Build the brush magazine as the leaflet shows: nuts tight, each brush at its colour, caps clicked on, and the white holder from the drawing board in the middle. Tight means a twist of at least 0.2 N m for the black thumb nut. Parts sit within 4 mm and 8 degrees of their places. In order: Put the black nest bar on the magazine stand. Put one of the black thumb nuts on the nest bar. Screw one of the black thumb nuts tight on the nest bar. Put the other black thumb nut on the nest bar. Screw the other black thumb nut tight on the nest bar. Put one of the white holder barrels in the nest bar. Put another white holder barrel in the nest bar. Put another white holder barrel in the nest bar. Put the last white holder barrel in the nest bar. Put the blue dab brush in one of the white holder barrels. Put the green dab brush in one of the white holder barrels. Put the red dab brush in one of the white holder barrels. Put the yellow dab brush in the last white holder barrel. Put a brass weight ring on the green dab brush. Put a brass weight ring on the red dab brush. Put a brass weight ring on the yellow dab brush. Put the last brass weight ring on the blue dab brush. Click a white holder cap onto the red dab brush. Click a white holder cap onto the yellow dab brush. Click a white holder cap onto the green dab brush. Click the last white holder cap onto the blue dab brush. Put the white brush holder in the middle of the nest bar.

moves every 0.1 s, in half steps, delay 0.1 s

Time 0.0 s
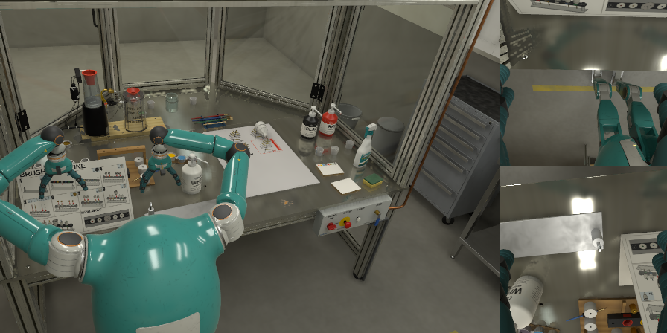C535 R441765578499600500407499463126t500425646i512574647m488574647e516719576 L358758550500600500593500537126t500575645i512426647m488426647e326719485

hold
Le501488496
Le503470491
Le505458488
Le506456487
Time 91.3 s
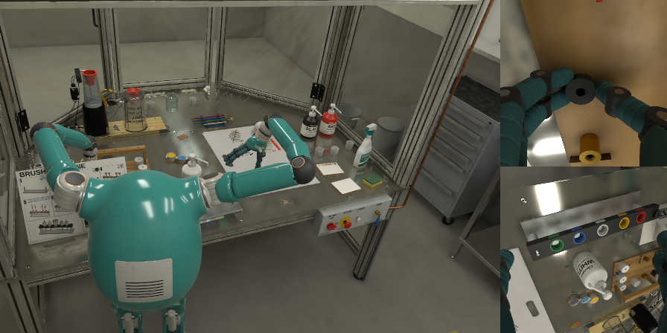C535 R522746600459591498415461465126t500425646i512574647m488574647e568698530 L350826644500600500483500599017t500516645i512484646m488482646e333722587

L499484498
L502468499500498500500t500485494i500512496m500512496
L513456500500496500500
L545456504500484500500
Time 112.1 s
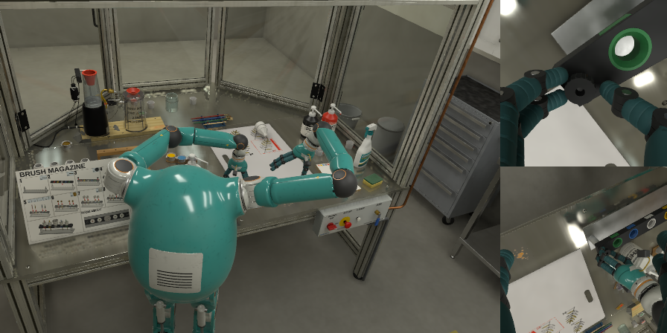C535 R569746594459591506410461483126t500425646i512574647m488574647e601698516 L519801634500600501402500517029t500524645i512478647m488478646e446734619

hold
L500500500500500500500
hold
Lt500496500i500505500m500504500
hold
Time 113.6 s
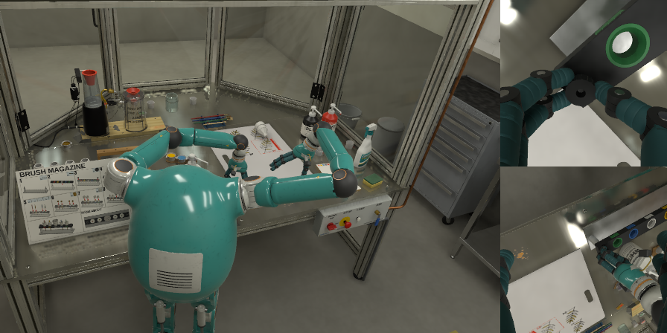C535 R569746594459591506410461483126t500425646i512574647m488574647e601698516 L519801634500600500412500548016t500517644i512484646m488483646e446735619

L503500501500610500500t500484493i500513495m500513495
L503500501500610500500t500483493i500515495m500514495
L503500501500610500500t500481491i500516494m500515494
L503498501500610500500t500482492
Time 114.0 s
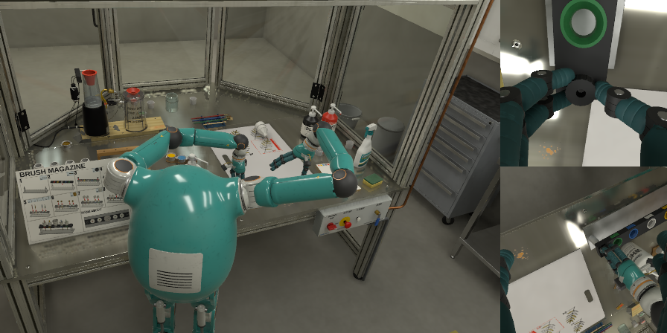C535 R569746594459591506410461483126t500425646i512574647m488574647e601698516 L519801635500600500475500597015t500516644i512484646m488484646e447735619

L504500499499610498500i500514495m500514495
L504500499501610497500t500484493
L504500499502610499500i500513495m500513495
L503500497500610500500
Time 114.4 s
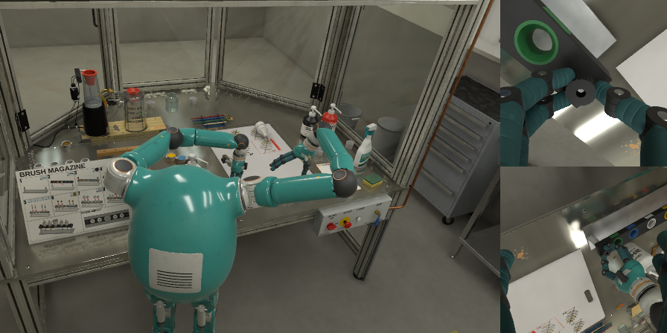C535 R569746594459591506410461483126t500425646i512574647m488574647e601698516 L520801635501600500545500589015t500516644i512484646m488484646e447735618

L501500497500610500500t500485494m500512496
L501500497500610500500i500512496
L501500497500610500500
L501500496499610498500
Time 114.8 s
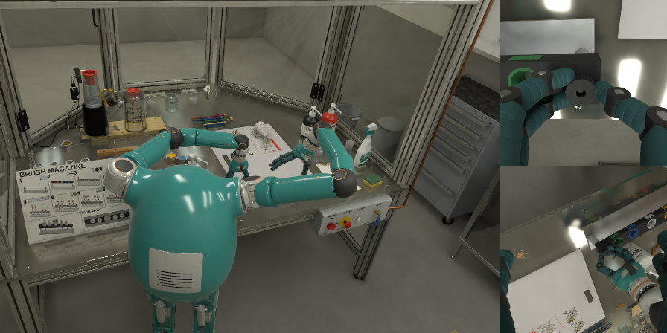C535 R569746594459591506410461483126t500425646i512574647m488574647e601698516 L520801635500600500599500517016t500517644i512484646m488483646e448735618

L499500496499610498500t500486494
L499500496500610500500i500512496m500511496
L499500496500610500500t500487495i500511496
L499500496500610500500
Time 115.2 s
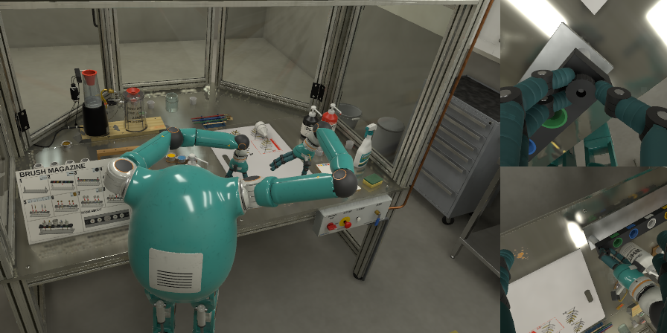C535 R569746594459591506410461483126t500425646i512574647m488574647e601698516 L520801634499600500579500439016t500517644i512484646m488484646e448735618

L497500497500610500500m500510496
L497500499500610500500
L497500499499610498500t500488495
L496500499499608498500
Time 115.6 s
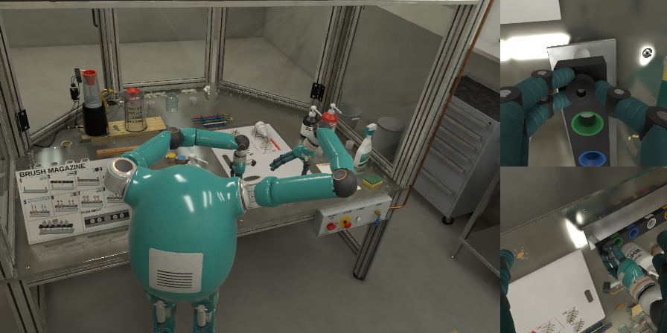C535 R569746594459591506410461483126t500425646i512574647m488574647e601698516 L520801634499600500509500400016t500517644i512484646m488483646e447735618

L496500499500608500500
L496500501500610500500
L496500501500610500500
L496500501500610500500
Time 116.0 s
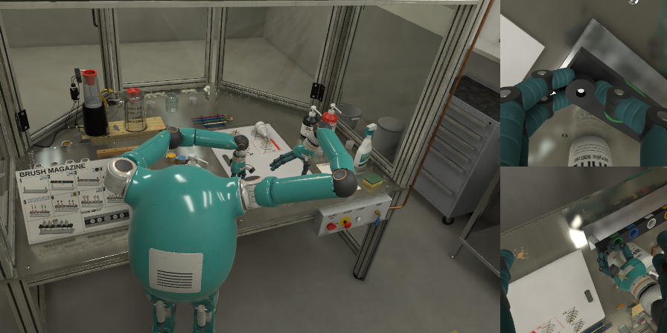C535 R569746594459591506410461483126t500425646i512574647m488574647e601698516 L519801634500600500441500419016t500517644i512484646m488483646e447735619

L499500503500586500500t500494497i500506498m500505498
L498500501500542500500t500501500i500501500m500501500
L500500500500488500500t500501500i500498500m500498500
L500500500500434500500t500502500i500497500m500497500
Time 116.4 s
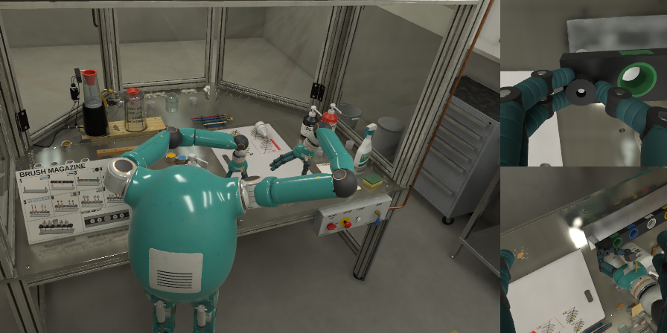C535 R569746594459591506410461483126t500425646i512574647m488574647e601698516 L519801634500600500406500466017t500518644i512483646m488483646e446735619

L500500500500400500500t500503500i500497500m500497500
L500500500500390500500i500497500
L502500499501390502500e502506499
L504500499500390500500
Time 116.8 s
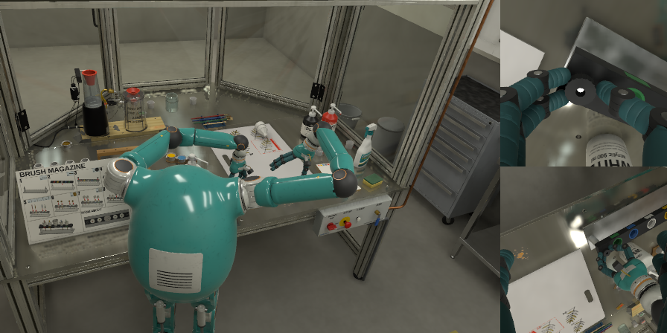C535 R569746594459591506410461483126t500425646i512574647m488574647e601698516 L519801634500600500453500412024t500521645i512480646m488479646e447735619

L504500499500390500500t500501500i500498500
L502498499500390500500m500499500
L502500499498392501500t500501500
L503500501498392501500t500501500
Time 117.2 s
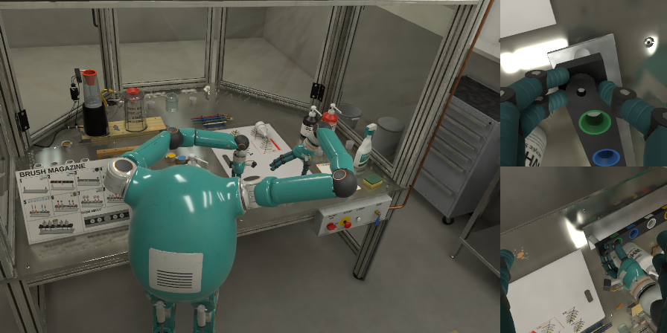C535 R569746594459591506410461483126t500425646i512574647m488574647e600698516 L520801634500600500533500406026t500522645i512478646m488479646e447735619

L503500501500390500500t500501500m500499500
L501500502500390500500t500501501
L501500502500390500500t500501501
L501500502501390502500
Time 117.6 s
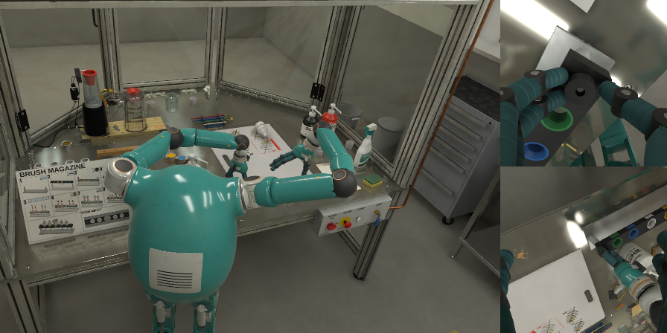C535 R569746594459591506410461483126t500425646i512574647m488574647e601698516 L520801634500600500592500460028t500523645i512478646m488478646e447735619

L501500502501390502500
L501500502500390500500
L499500503500390500500
L499500503500390500500
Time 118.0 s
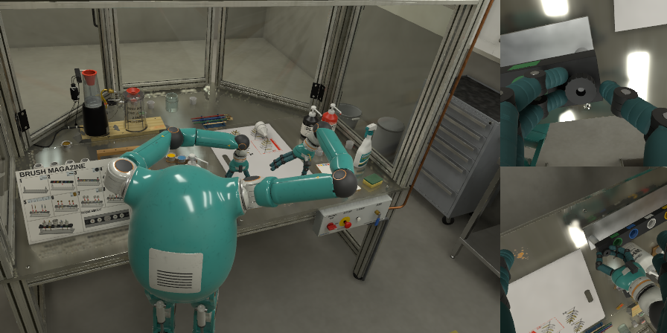C535 R569746594459591506410461483126t500425646i512574647m488574647e601698516 L520801634500600500591500541029t500524646i512478646m488478646e448735618

L499500503500390500500
L498500501500390500500e496506501
L498500501500390500500
L498500501498390501500
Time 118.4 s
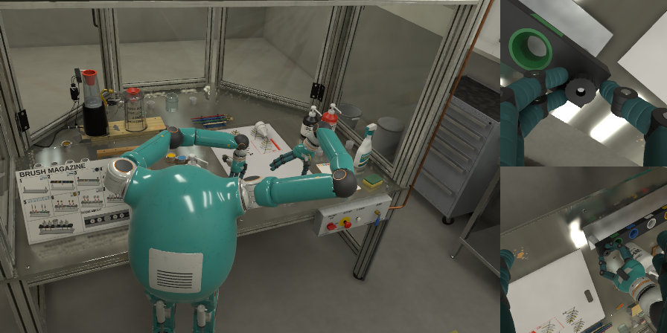C535 R569746594459591506410461483126t500425646i512574647m488574647e601698516 L520801635500600500531500595029t500524646i512478646m488478646e447735619

L496500501498392501500
L496500499500392500500
L497500499500390500500
L499500498500390500500
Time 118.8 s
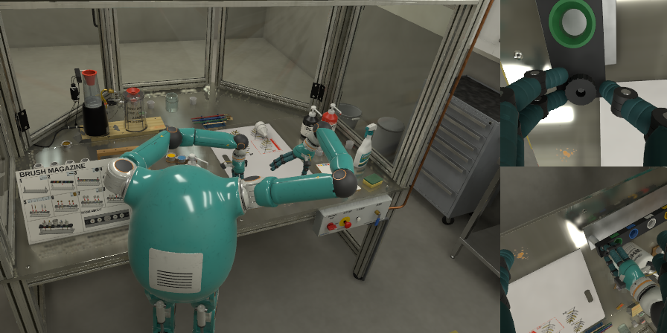C535 R569746594459591506410461483126t500425646i512574647m488574647e601698516 L519801635501600500452500588029t500524646i512478646m488478646e446735619

L499500498500390500500
L499500498500390500500
L499500498498416501500
L500500500498460501500
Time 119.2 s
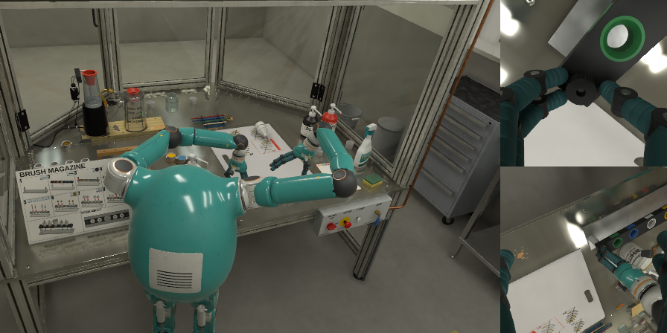C535 R569746594459591506410461483126t500425646i512574647m488574647e601698516 L519801634501600501406500534029t500524646i512478646m488478646e446734619

L500500500
hold
L500500500500500500500
hold
Lt500495500i500504500m500504500
hold
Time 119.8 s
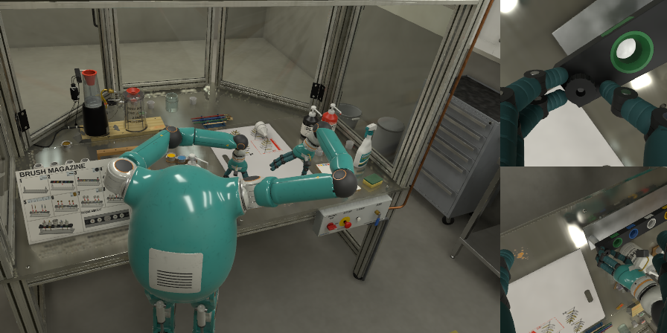C535 R569746594459591506410461483126t500425646i512574647m488574647e601698516 L519801634500600500401500516028t500523646i512478646m488478646e446734619

Lt500495500i500504500m500504500
Lt500499500i500501500m500501500
Lt500494498i500504499m500503499
Lt500488495i500509497m500508497
Lt500485494i500511496m500510497
Li500511496
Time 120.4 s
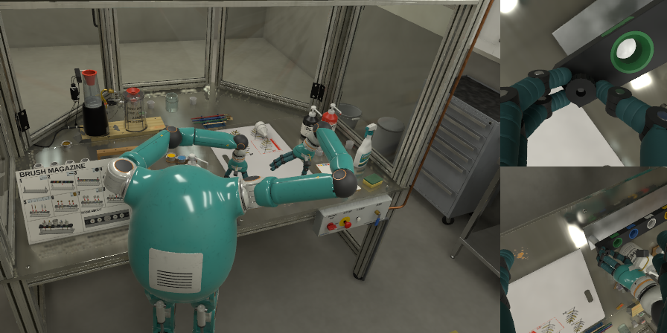C535 R569746594459591506410461483126t500425646i512574647m488574647e601698516 L519801634500600500401500516018t500517645i512482646m488482646e446734619

L500500500500524500500t500486494i500512496m500510497
L501500502500568500500
L501500502502598499500
L503500501502608499500t500487495
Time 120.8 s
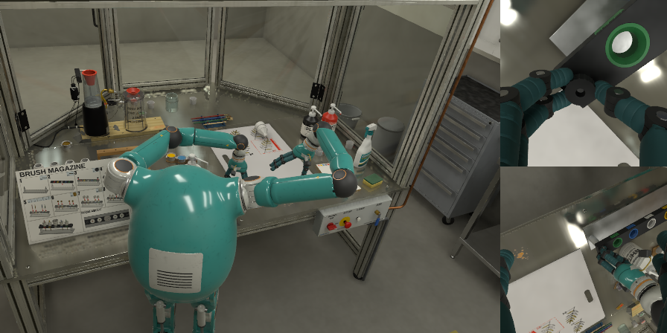C535 R569746594459591506410461483126t500425646i512574647m488574647e601698516 L519801635500600500412500548016t500516645i512483646m488483646e446735619

L503500501500610500500t500485494i500512496m500511496
L503500501500610500500t500484493i500513496m500512496
L502500499500610500500
L502500499500610500500t500485494i500512496m500511496
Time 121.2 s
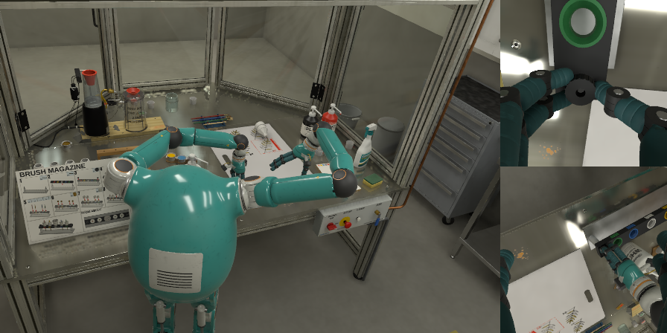C535 R569746594459591506410461483126t500425646i512574647m488574647e601698516 L519801635500600500475500597016t500516645i512483646m488484646e447735619

L502500499500610500500i500511496
L502500499500610500500
L502500499500610500500t500486495m500509497
L501500497499610498500t500487495i500510497
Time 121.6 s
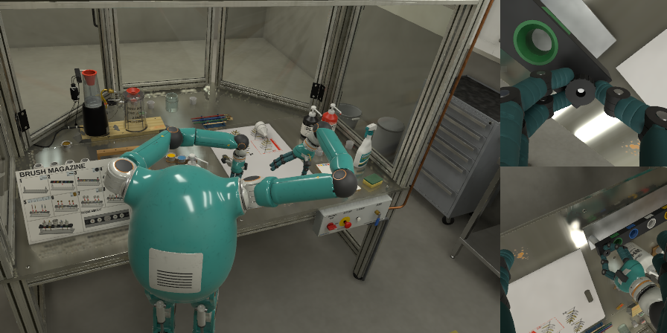C535 R569746594459591506410461483126t500425646i512574647m488574647e601698516 L520801635500600500554500584016t500516645i512483646m488484646e448735618

L501500497499610498500
L501500497502610499500t500487495i500509497
L501500497502610499500t500488495m500508497
L501500497500610500500
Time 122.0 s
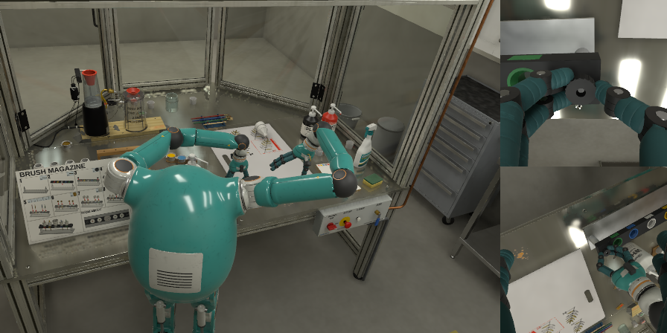C535 R569746594459591506410461483126t500425646i512574647m488574647e601698516 L520801634500600500599500517016t500517645i512483646m488484646e448735618

L499500498500608500500t500489496i500508497m500507498
L499500496500608500500
L499500496500610500500i500509497
L497500499500610500500m500508497
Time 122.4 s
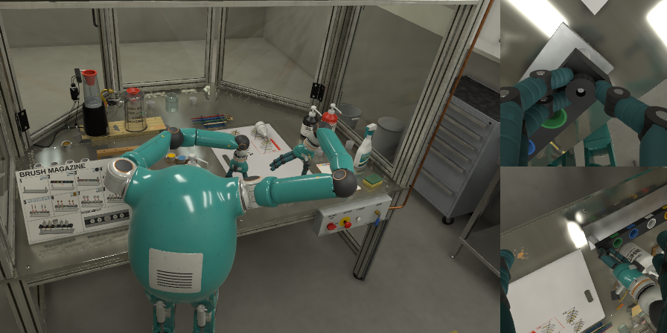C535 R569746594459591506410461483126t500425646i512574647m488574647e601698516 L520801634499600500580501440016t500516645i512483646m488483646e448735618

L497500499500610500500
L497500499500610500500
L497500499500610500500
L498500501500610500500
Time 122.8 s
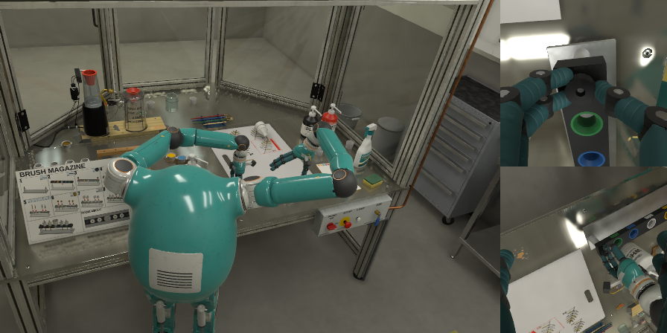C535 R569746594459591506410461483126t500425646i512574647m488574647e601698516 L520801634499600501520501402016t500516645i512483646m488483646e447735619

L496500501500610500500
L496502501500610500500
L499502503500610500500
L499500503500610500500
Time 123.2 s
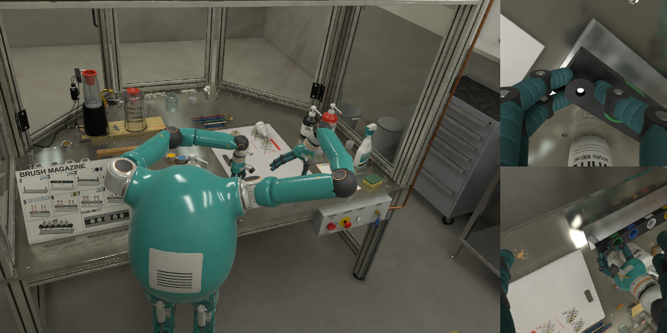C535 R569746594459591506410461483126t500425646i512574647m488574647e601698516 L519801634500600501433500426016t500516645i512483646m488483646e446735619

L499500503500586500500t500495498i500504499m500504499
L500502500500542500500t500499500i500501500m500501500
L500502500500488500500t500501500i500498500m500498500
L500502500500434500500t500503500i500497500m500497500
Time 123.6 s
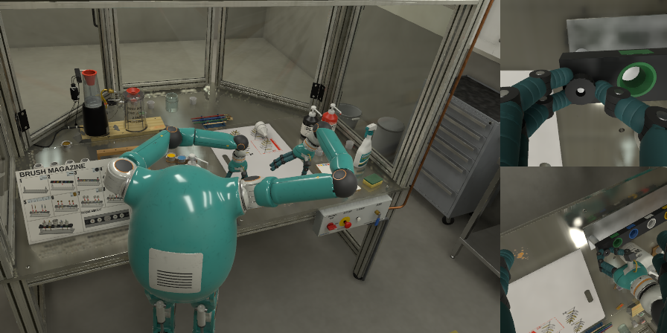C535 R569746594459591506410461483126t500425646i512574647m488574647e601698516 L519801634500600501407500464018t500517645i512482646m488482646e446735619

L501502497500400500500t500504500i500496500m500496500
L502502499500390500500
L502502499500388500500i500497500e502508499
L502502499500388500500t500502500m500498500
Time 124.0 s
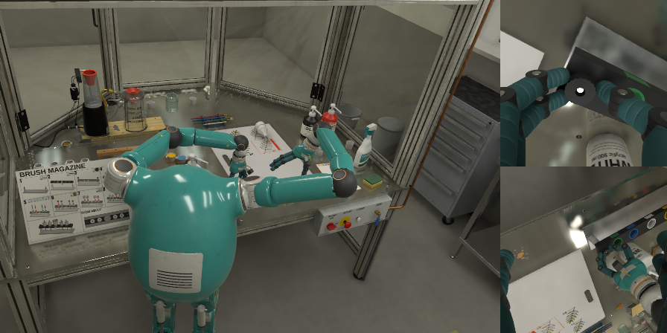C535 R569746594459591506410461483126t500425646i512574647m488574647e601698516 L519801634500600500453500412025t500521645i512479646m488479646e447735619

L502502499500390500500i500498500
L502502499498390501500
L502502499498390501500
L502502499500390500500
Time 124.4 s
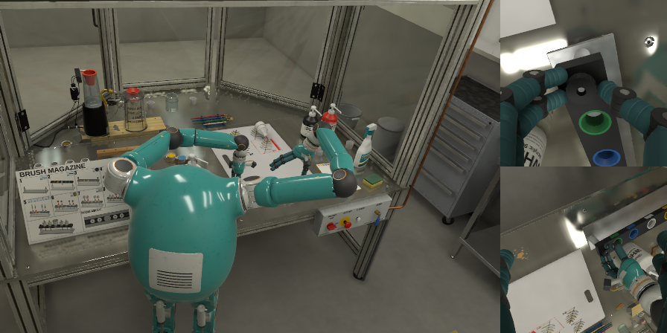C535 R569746594459591506410461483126t500425646i512574647m488574647e601698516 L520801634500600500533500406028t500522645i512477646m488477646e447735619

L503502501500390500500t500499500
L501502502500390500500
L501502502498390501500
L501502502498390501500m500501500
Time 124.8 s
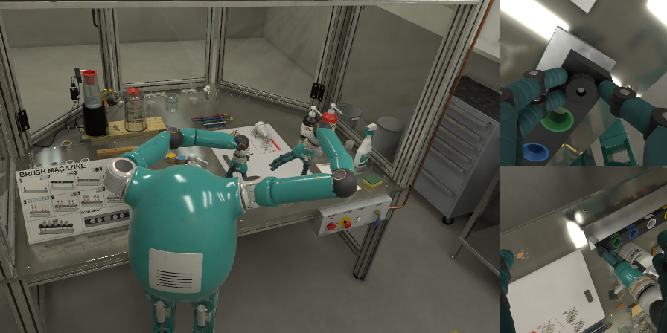C535 R569746594459591506410461483126t500425646i512574647m488574647e601698516 L520801634500600500592500461027t500521645i512477646m488477646e447735619

L501502502500390500500
L501500502500392500500
L501500502500392500500
L501500502500390500500e500506500
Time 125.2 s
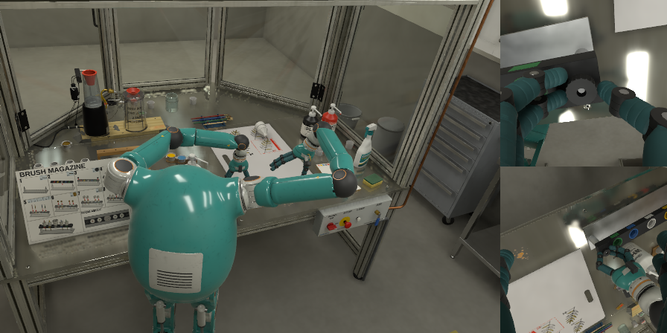C535 R569746594459591506410461483126t500425646i512574647m488574647e601698516 L520801635500600500591500541026t500521645i512477646m488478646e447735619

L498500501498390501500m500501500
L498502501498390501500t500501500i500501500
L498502501500390500500
L496502501501390502500t500501500
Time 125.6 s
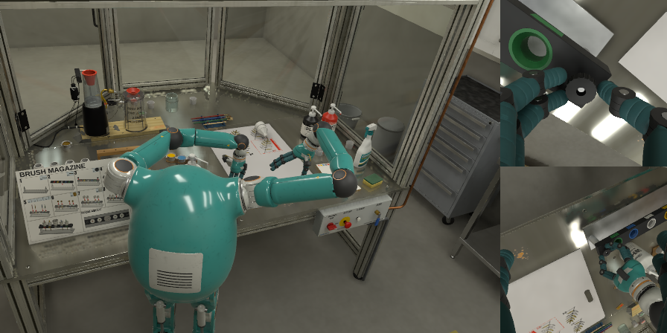C535 R569746594459591506410461483126t500425646i512574647m488574647e601698516 L520801635501600500532500595026t500521645i512477646m488479646e447735619

L496502501500390500500t500502500
L497500499500390500500
L497500499498390501500
L499500498498390501500i500500501m500499500
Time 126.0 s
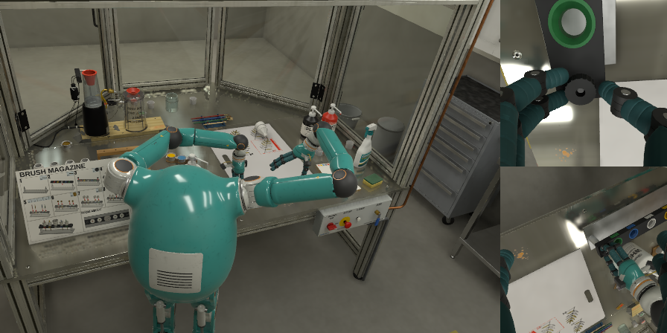C535 R569746594459591506410461483126t500425646i512574647m488574647e601698516 L519801635500600501452500588027t500523645i512478646m488479646e446735619

L499500498500390500500
L499500498500392500500t500499500
L499502498500416500500i500499500
L500502500500458500500
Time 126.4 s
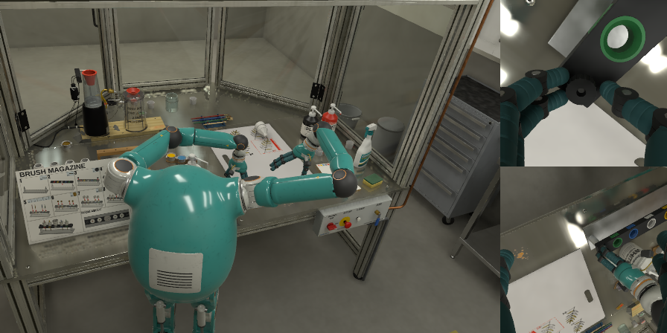C535 R569746594459591506410461483126t500425646i512574647m488574647e601698516 L519801634500600500406500534028t500524645i512479646m488478646e446734619

hold
hold
Lt500497501i500503501m500503501
Lt500496501m500504501
Li500504500
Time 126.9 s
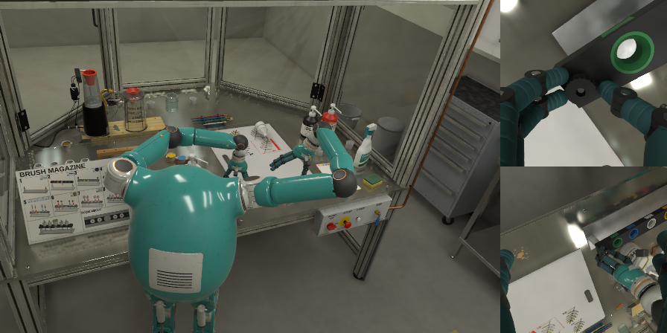C535 R569746594459591506410461483126t500425646i512574647m488574647e601698516 L519801634500600501401500516026t500522645i512479647m488479647e446734619

Lt500495500i500506500m500505500
Lt500497500i500503500m500503500
Lt500488495i500510496m500510496
Lt500477488i500518492m500518492
Lt500472485i500522490m500522490
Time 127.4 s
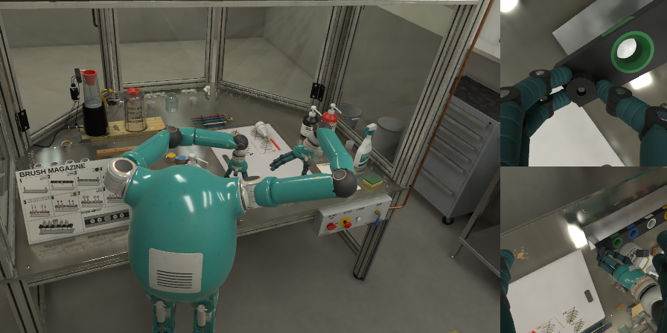C535 R569746594459591506410461483126t500425646i512574647m488574647e601698516 L519801634500600501401500516018t500518645i512482647m488483647e446734619

L500502500500508500500m500520491
L500500500500546500500t500472485i500523490m500522490
L501500502500588500500
L501500502500606500500t500472484i500523489
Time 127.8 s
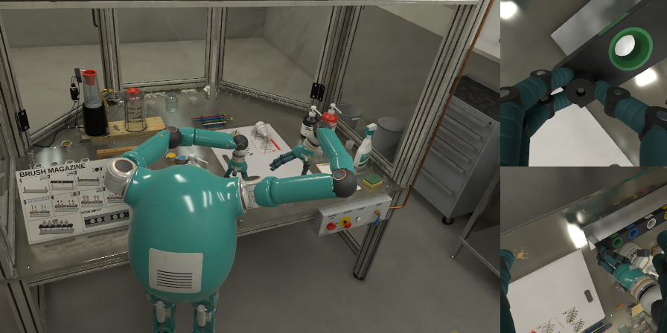C535 R569746594459591506410461483126t500425646i512574647m488574647e601698516 L519801634500600500405500530015t500516644i512483646m488484646e446734619

L503500501500610500500
L503500501500610500500
L502500499502610499500
L502500499502610499500
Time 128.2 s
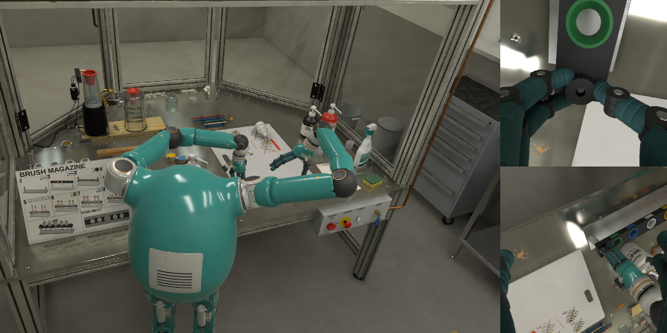C535 R569746594459591506410461483126t500425646i512574647m488574647e601698516 L519802635500600500466500594015t500516644i512483646m488484646e447735619

L502500499500612500500
L502500499500612500500
L502502499500610500500
L501502497500610500500
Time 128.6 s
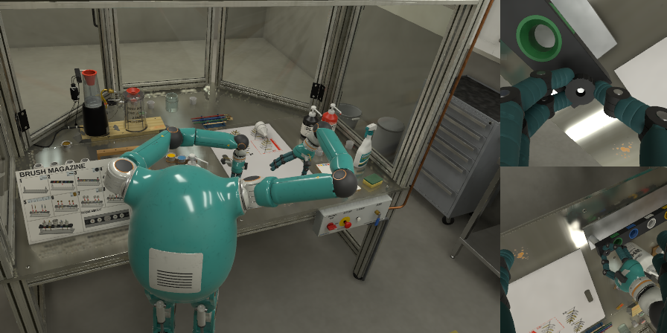C535 R569746594459591506410461483126t500425646i512574647m488574647e601698516 L520802635500600500537500593015t500516644i512484646m488484646e447735619

L501502497500610500500
L501502497499610498500
L501502497501608497500
L499502498501592497500
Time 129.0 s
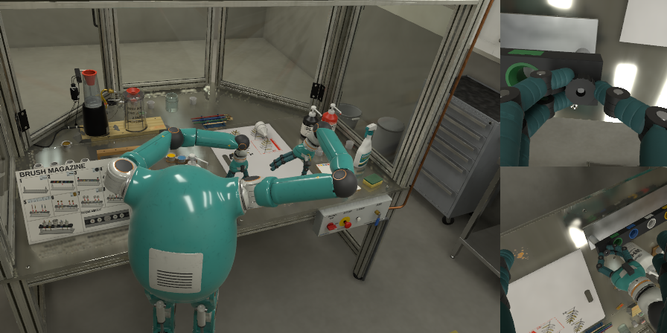C535 R569746594459591506410461483126t500425646i512574647m488574647e601698516 L520802635500600499593501536015t500516644i512484645m488484646e448735618

L499502498500576500500
L499502498500568500500
L499502498500562500500
L499502498500540500500
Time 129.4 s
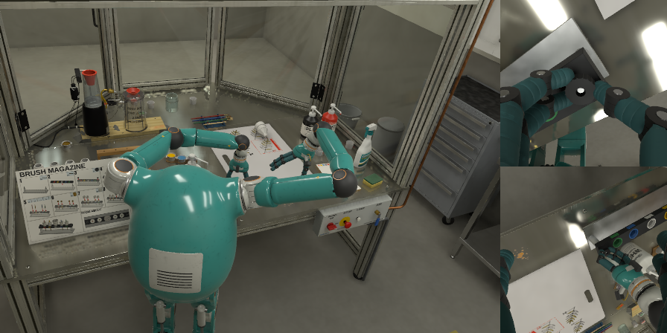C535 R569746594459591506410461483126t500425646i512574647m488574647e601698516 L520802634500600500595500470014t500516644i512484645m488485646e448735618

hold
hold
hold
L500502500499532498500
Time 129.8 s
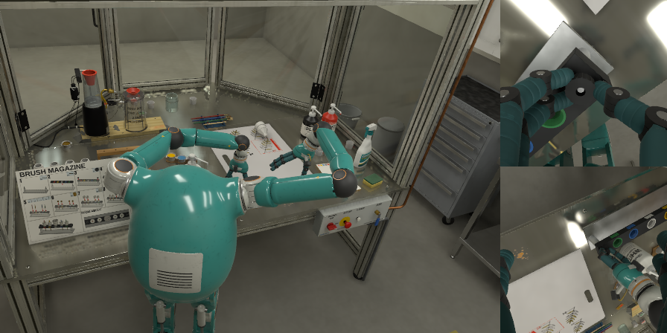C535 R569746594459591506410461483126t500425646i512574647m488574647e601698516 L520802634499600500591501459014t500516644i512483645m488485646e448735618

L500502500499558498500
L500502500500542500500
L500502500500516500500
hold
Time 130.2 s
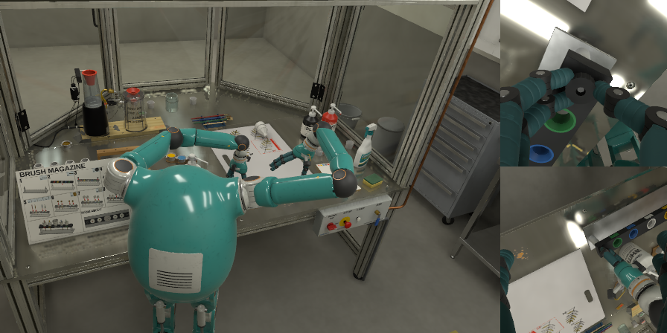C535 R569746594459591506410461483126t500425646i512574647m488574647e601698516 L520802634499600500577501436014t500515644i512483645m488485645e448735618

hold
L500502500500532500500
L500502500500560500500
L501502502499546498500
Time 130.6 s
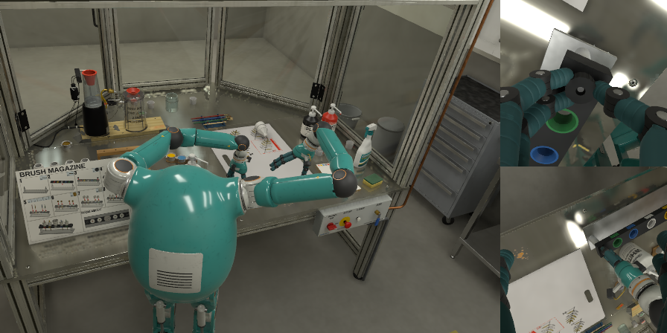C535 R569746594459591506410461483126t500425646i512574647m488574647e601698516 L520802634499600500566501425014t500515644i512483645m488486645e448735618

hold
hold
L501502502500502500500
L501502502500506500500
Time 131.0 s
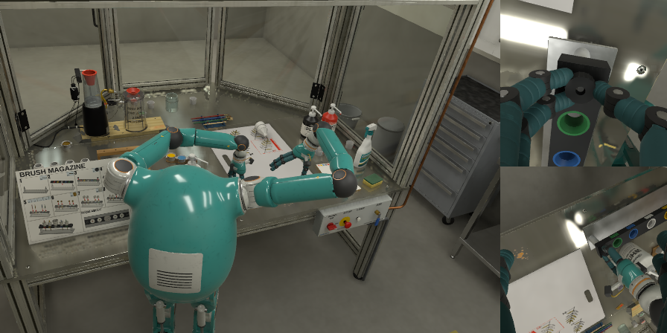C535 R569746594459591506410461483126t500425646i512574647m488574647e601698516 L520802634500600500555500417014t500515644i512483645m488486645e447735619

L501500502500524500500
L501500502500544500500
L501502502500552500500
L501502502500550500500t500473485i500525489
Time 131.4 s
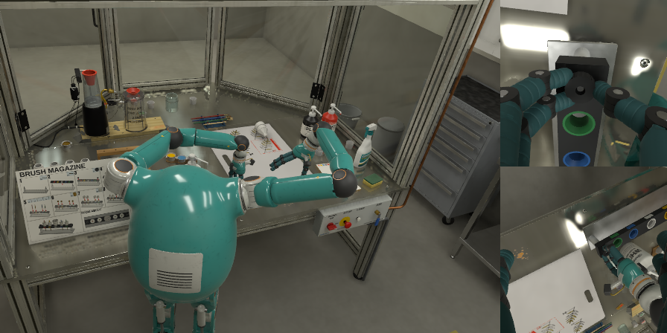C535 R569746594459591506410461483126t500425646i512574647m488574647e601698516 L519802633499600500536501407014t500515644i512482645m488486645e447735619

L503502501499534498500
hold
hold
Lt500479490i500520493m500515494
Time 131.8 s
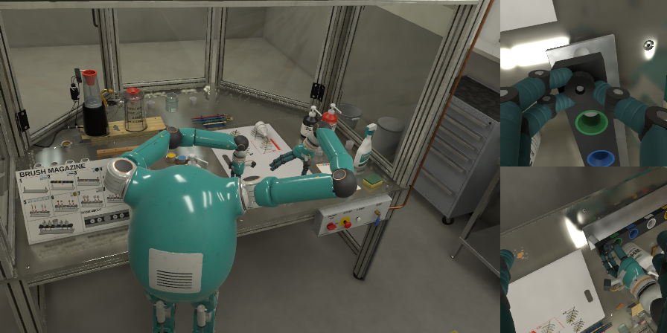C535 R569746594459591506410461483126t500425646i512574647m488574647e601698516 L519802633500600501519501402014t500515644i512482645m488486645e447735619

Lt500493497i500507498m500505498
Lt500501500i500499500m500499500
L503502501t500502500i500498500m500498500
Lt500503500i500497500m500496500
Lt500504500i500496500m500495500
Lt500507501i500494501m500490501
